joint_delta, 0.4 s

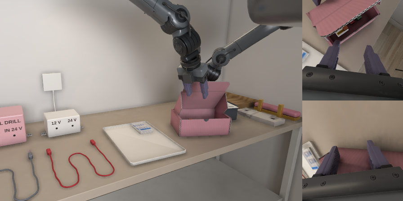R joints 79 9 -126 62 -26 8 -23, 590 -8 57, 19 39 -90, -6 -91 -40, 61. L joints 95 37 -125 126 -32 -27 -69, 396 58 193, 29 -41 -87, -80 -60 2, 54. Torso joints 670. Base. Camera -339 464 380, 92 -29 -26, -29 -96 3

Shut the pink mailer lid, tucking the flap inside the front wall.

R499502500505503494500500 L586394512454411730319500 B500500500
